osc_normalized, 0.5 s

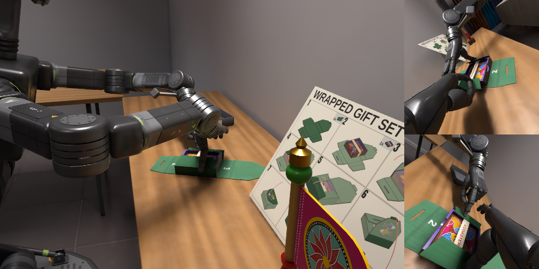R 592 -220 794, 9 17 -98, 49 85 19, 96, tips 15 -37 106, 21 129 107, 4 130 108, -12 131 104, -31 125 83. L 592 -102 787, 2 -24 -97, -10 97 -24, 0, tips 33 -78 95, 28 -104 123, 6 -40 64, -10 -38 58, -22 -37 55. Base. Camera 299 -1103 1211, 28 89 -35, 95 -31 -2

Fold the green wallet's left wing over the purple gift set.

[0.004, 0.009, -0.006, -0.029, 0.011, -0.001, -1.00, 0.000, 0.000, 0.000, 0.000, 0.000, 0.000, 0.000, 0.000, 0.000, 0.000, 0.000, 0.000, 0.000, 0.000, 0.000, -0.026, -0.034, -0.012, 0.000, 0.000, 0.000, 1.00, 0.000, 0.000, 0.000, -0.002, -0.016, 0.000, 0.000, 0.000, 0.000, 0.000, 0.000, 0.000, 0.000, 0.000, 0.000, 0.000, 0.000, 0.000]
